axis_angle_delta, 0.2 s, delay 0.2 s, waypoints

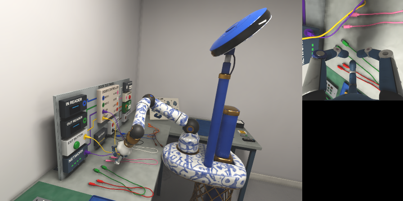R 472 277 89, 50 -17 -85, -82 23 -53, 23, tips 0 -19 133, 17 10 133, -17 10 133. Base. Camera 137 1055 663, 19 -95 -24, -97 -22 8

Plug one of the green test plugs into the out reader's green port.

position: 3.5 1.4 -3.3; rotation: 0.54 0.10 -0.83 1.8; gripper: 2.3; thumb: 0.0 0.0 -0.1; index: 0.0 0.0 0.0; middle: -0.1 0.0 0.0
base: 0.0 0.0 0.0
